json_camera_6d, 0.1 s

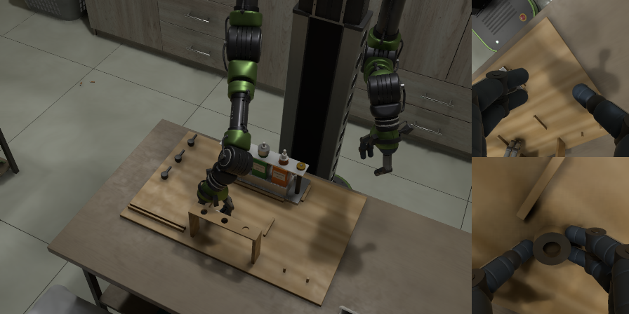R -63 177 1569, 3 68 74, 97 -20 15, 29, tips 0 -24 146, 12 23 147, -12 23 147. L 377 15 1422, -6 58 81, 34 78 -53, 43, tips 0 31 145, 12 -29 146, -12 -30 146. Base. Camera 1298, 1 -68 -73
{"right": {"position": [-0.063, 0.177, 1.569], "rotation": [-0.250, -0.709, 0.660, 0.968, -0.203, 0.150], "gripper": 0.029, "thumb": [0.000, -0.024, 0.146], "index": [0.012, 0.023, 0.147], "middle": [-0.012, 0.023, 0.147]}, "left": {"position": [0.377, 0.015, 1.422], "rotation": [0.940, -0.243, 0.240, 0.336, 0.780, -0.528], "gripper": 0.043, "thumb": [0.000, 0.031, 0.145], "index": [0.012, -0.029, 0.146], "middle": [-0.012, -0.030, 0.146]}, "base": [0.000, 0.000, 0.000]}

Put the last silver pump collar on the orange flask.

{"right": {"position": [-0.063, 0.177, 1.570], "rotation": [-0.250, -0.709, 0.659, 0.968, -0.204, 0.148], "gripper": 0.011, "thumb": [0.000, -0.005, 0.138], "index": [0.012, 0.009, 0.142], "middle": [-0.012, 0.010, 0.142]}, "left": {"position": [0.377, 0.015, 1.422], "rotation": [0.940, -0.243, 0.240, 0.336, 0.780, -0.528], "gripper": 0.043, "thumb": [0.000, 0.031, 0.145], "index": [0.012, -0.029, 0.146], "middle": [-0.012, -0.030, 0.146]}, "base": [0.000, 0.000, 0.000]}
